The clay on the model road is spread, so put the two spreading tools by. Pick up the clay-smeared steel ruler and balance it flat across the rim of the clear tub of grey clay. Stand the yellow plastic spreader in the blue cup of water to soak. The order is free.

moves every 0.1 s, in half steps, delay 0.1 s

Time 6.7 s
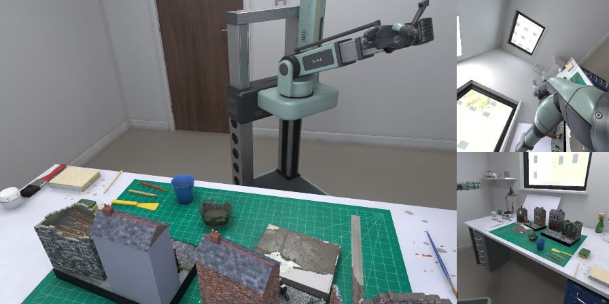C530 R603543464469490405405509530096t515488623i521606624m504606625r487607622e631558521

hold
R501500498m500498500
Ri498500500m500481499r500489501
Ri496500500m500456485r500458494
Ri495500500m502446462r502437467
Rm502461457r503452448
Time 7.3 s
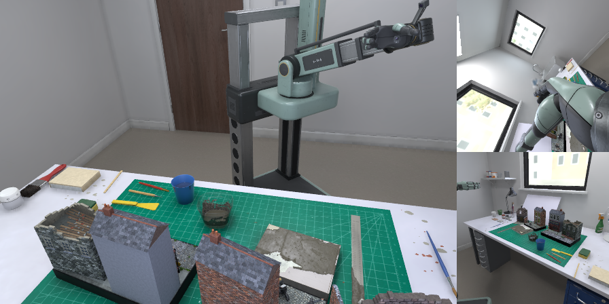C530 R603543464469490405405509530085t515488623i518605624m504570616r487574619e631559521

R498498499i498500500m502484471
Rr501497481
Rm500499494r500499493
Ri500499500m500500495r500500495
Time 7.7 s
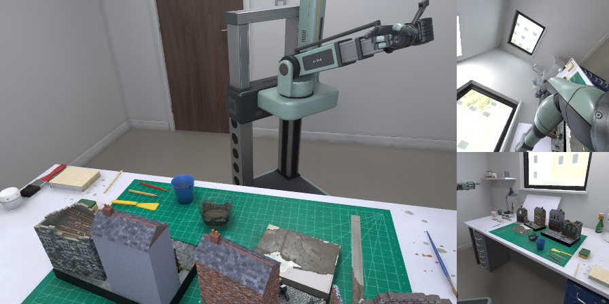C530 R603543464469490405405509530072t515488623i515605624m506543579r490539570e631558522

R492502494501500503500t500503501i500496501r500501497
R481508488501498507500t500507501i500494501
R457516477504496517500t500510501i500492501
R432524466507494529500t500510500i500490500
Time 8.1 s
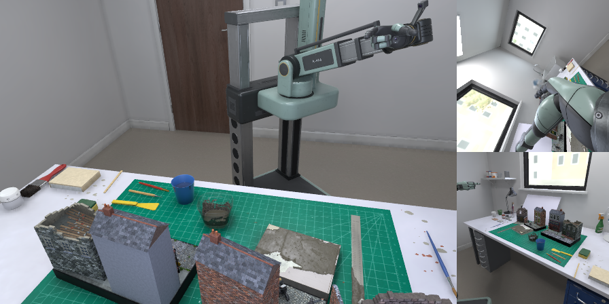C530 R601544463470489405405506529063t515493624i515600625m506543574r490540566e628561521

R403534456511494540500t500509499i500490497
R384542450515492546500t500509494i500490491
R371546451518492549500t500511488i500491487
R365548453523492549500t500511484i500491486
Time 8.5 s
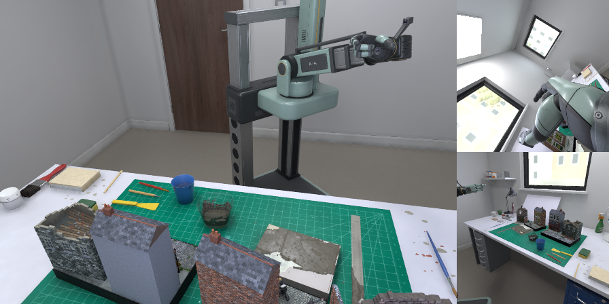C530 R585550455477489403405482525042t516507621i516584619m506543574r490540566e609572518

R361550458527494549500t501509488i501491491
R362552463531496546500t501509494i501491497
R361554469531496544500t501509498i501497499
R361554473533496540500t500504499i500496500
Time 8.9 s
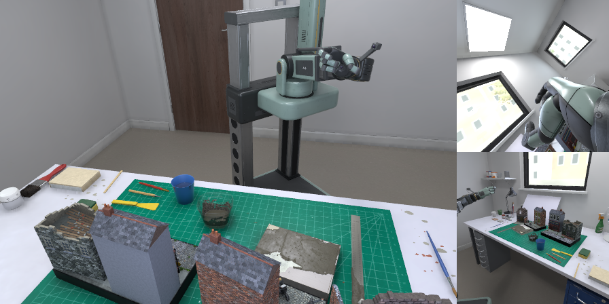C530 R561559447482499402414452516024t517519607i517573608m506543574r490540566e585582517

R362554478535496539500t500502500i500497500
R361556480537496535500
R361556484538496534500t500501500
R361558489539496530500t500500499i500498499
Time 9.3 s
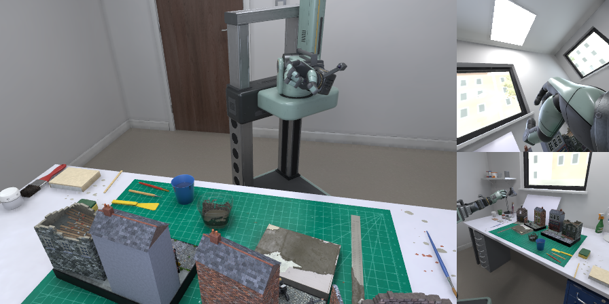C530 R537569443484515402428431502018t517523607i517570608m506543574r490540566e562587518

R362558491540496528500t500503499i501496499m500500498r500500498
R363558494541496526500t500499500i500499500m500500501r500500499
R364560496543496523500t500500501i499502501m500500501r500500501
R365562501543494521500i499503501r500500501
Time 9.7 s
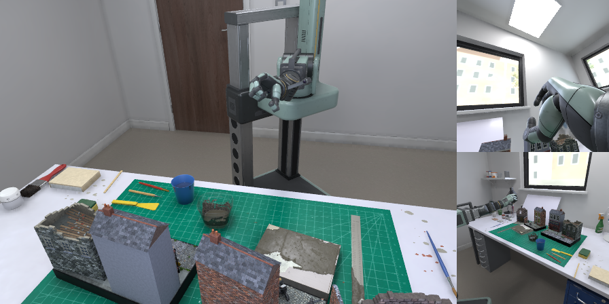C530 R516579442483532407439422484016t517525606i517567607m506543573r490540565e546588518

R364562503542492518500i500501500
R365564505543490516500
R364568507544490514500
R365570510545490511500
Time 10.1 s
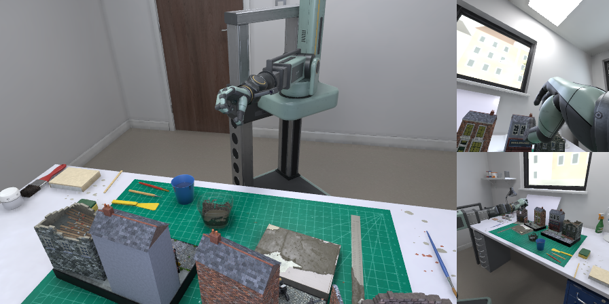C530 R492590442482553417451422461017t517524607i517569608m506543574r490540566e524588518

R366570512544488508500
R368570513543488505500
R370570514544486504500
R372572515545484502500
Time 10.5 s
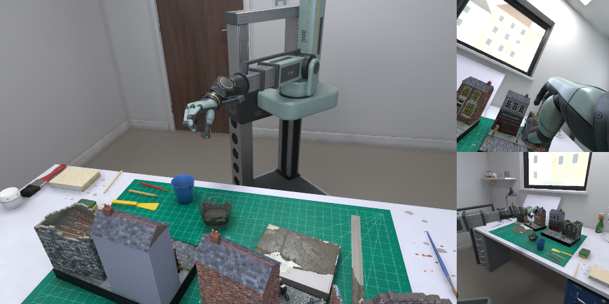C530 R468603445484572432459433438017t517524607i517569608m506543574r490540566e501588516

R374572516544482499500
R373574517543482497500
R375576518544482493500
R377580519543480490500
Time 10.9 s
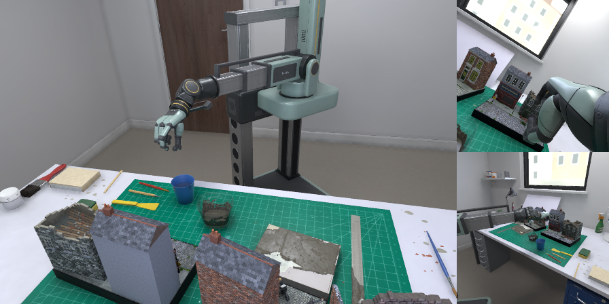C530 R445617448490587452467452419017t517524607i517569608m506543574r490540566e475588512

R380584521544478488500
R382586521540478487500
R387588521539482486500
R390590523532486486500
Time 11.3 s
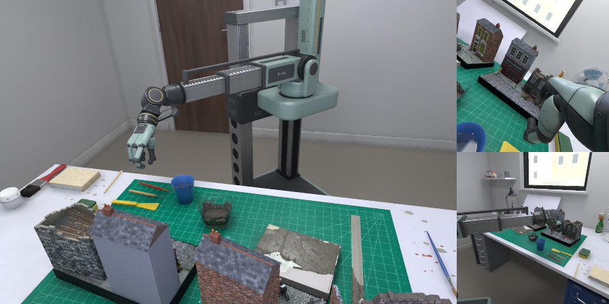C530 R421635453502598479477480405017t517524607i517569608m506543574r490540566e440593505

R399592522526492485500
R408590522519496486500
R422584519514502488500
R438572517508504492500
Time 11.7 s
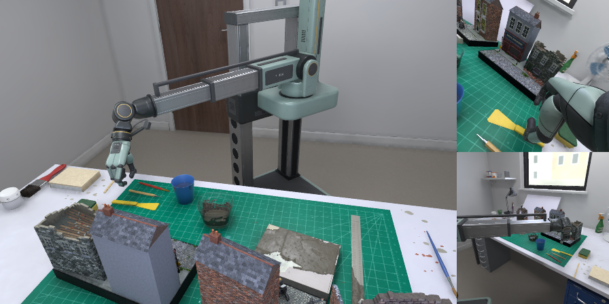C530 R404651458512599494481496402017t517524607i517569608m506543574r490540566e419603502

R456556512504504495500
R470538509502504496500
R485522504
hold
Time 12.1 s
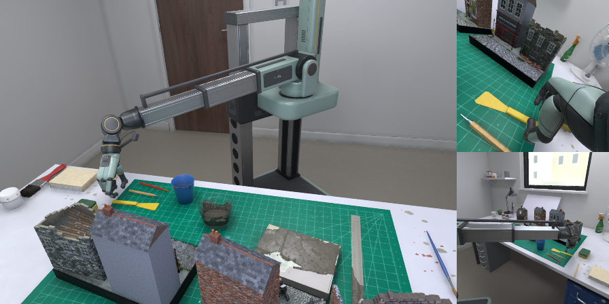C530 R395661460515599496478500402017t517524607i517569608m506543574r490540566e411611503

R501500498
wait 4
R503496499
R504494500
hold
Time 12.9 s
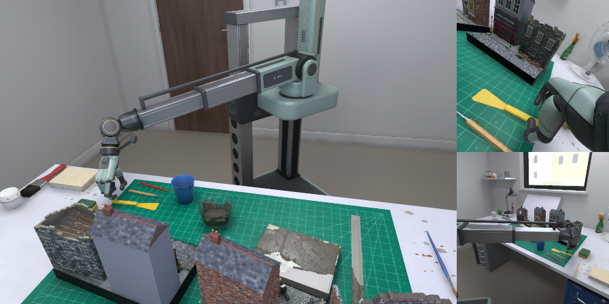C530 R395662460516599496478500402017t517524607i517569608m506543574r490540566e411611503

hold
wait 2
R502506496
R502518494502500501500
R504534495
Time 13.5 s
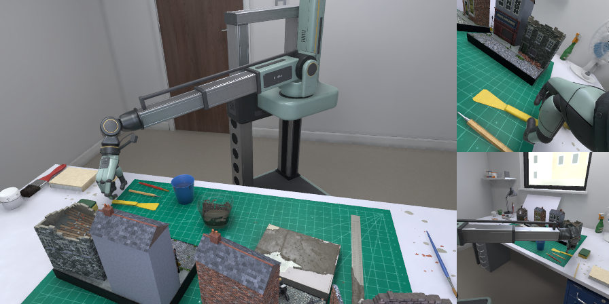C530 R395663460516599496478500402017t517524607i517569608m506543574r490540566e411612502

R504542495
R503542497
R503536497
R503524499
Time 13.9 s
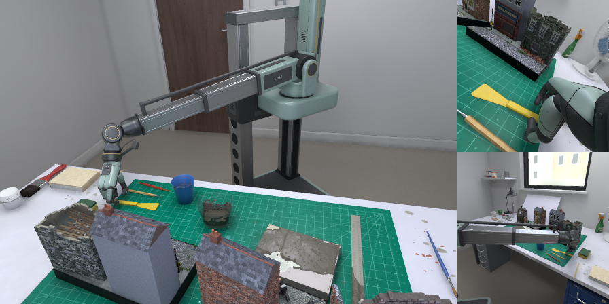C530 R396669459515599497478500402017t517524607i517569608m506543574r490540566e412617502

R503516499
hold
hold
R501502498t500502500i500498500
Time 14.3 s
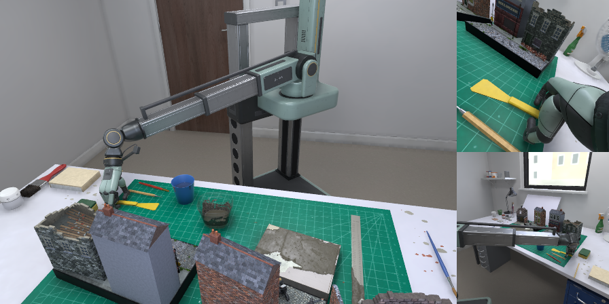C530 R396672459515599497478500402017t517524606i517569608m506543574r490540566e412620501

Rt501505500i501495500
hold
R503502499i500495500
Ri500495500
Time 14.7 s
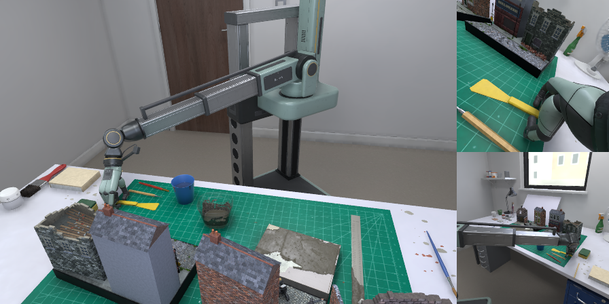C530 R396673459515599497478500402011t517528606i518564608m506543574r490540566e412620501

Rt500502500i500495500
Rt500503500i501495500
Rt500503500i501495500
Ri500498500
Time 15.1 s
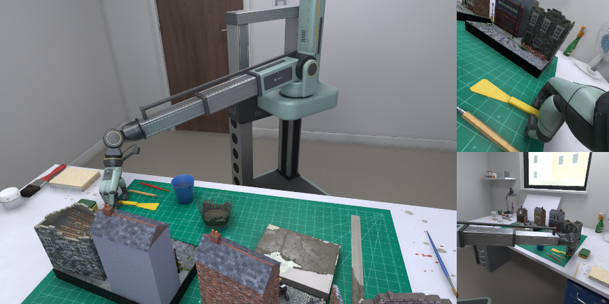C530 R396673459515599497478500402005t518531606i519559608m506543574r490540566e412620501

Rt500502499i500498499m500500499r500500499
Rt501505497i501495497m500500497r500500497
Rt501507497i501493496
Rm500500497r500500497
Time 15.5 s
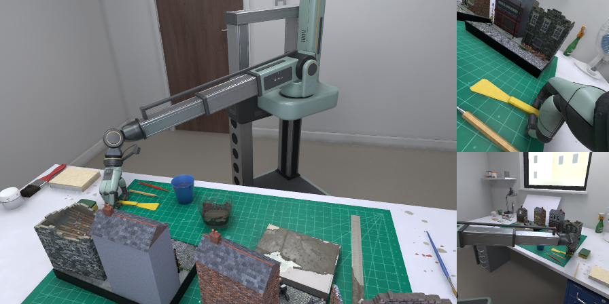C530 R396673459515599497478500402004t518532606i518559607m506543572r490540564e412620501

Rm500500497r500500497
Rm500500497r500500497
R502498501m500500497r500500497
R503490499
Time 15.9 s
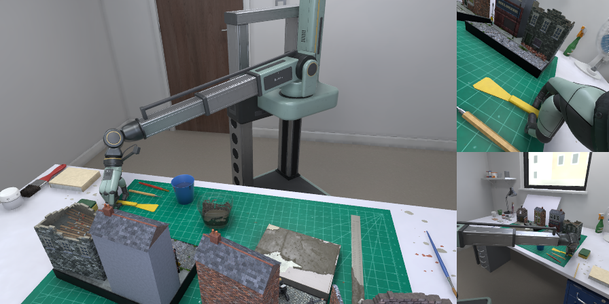C530 R396673459515599497478500402004t518533606i518560607m506543568r490540560e412620501

R504474500500496504500m500500497r500501497
R507454499498494510500t499503498i501494497m500500497
R516428498494486519500t499500499i501496498m500500497
R522406499492480529500m500501498r500501499
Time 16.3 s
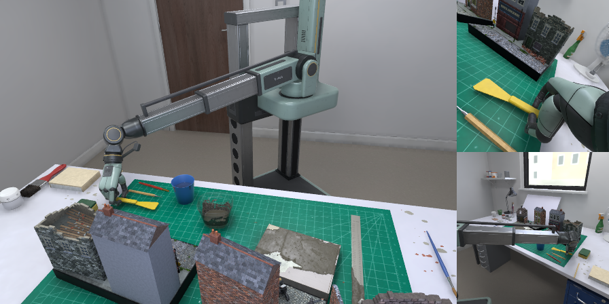C530 R396668459512599497480499402004t518533606i518560608m506543565r490541557e413617501

R534386497488472538500
R544376499485468546500m500501500
R555372498483464549500
R565372495482464551500t500502499
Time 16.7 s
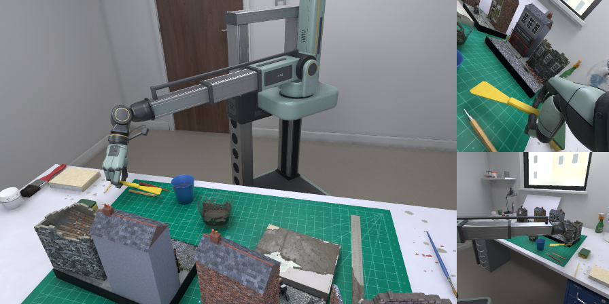C530 R402646459486598487502487401005t518532606i519559607m506545564r490542556e426599506

R572378494484464552500t500503499i501496498r500501500
R579384494484464552500t500503498i501495497
R582396496484464552500t500504498i501494497m500500499
R587408494482462553500t500505497i501493496
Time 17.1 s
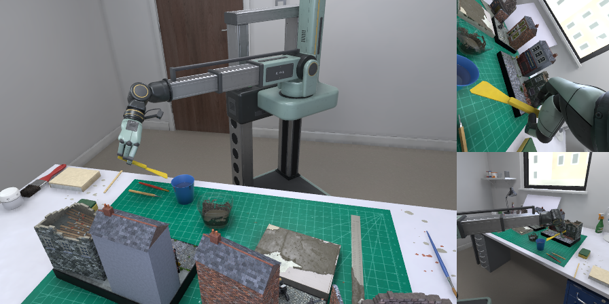C530 R414625457460587472529483406005t518533606i519560608m506545564r490543556e444585511

R594428494481460555500i501492496r500500499
R598444494480458557500
R600464495482458558500
R599480492483460556500
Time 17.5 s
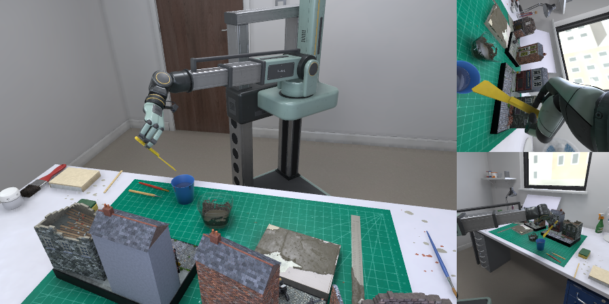C530 R430613456444566451556487418004t518533606i518560608m506545563r490543556e461583517

R592496494483464549500
R579506494486470542500
R559510495489478530500
R541508496493486521500t499502498i501494497
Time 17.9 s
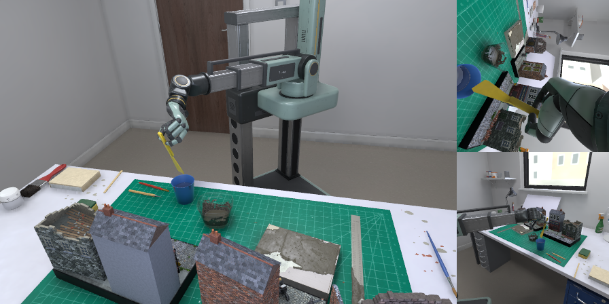C530 R444612454439545434573498431004t518533606i518560608m506545563r490543556e473588521

R522506499497492512500t500500499i501496498
Rr500500501
R503500499500498500500m500500501
Rt499501499
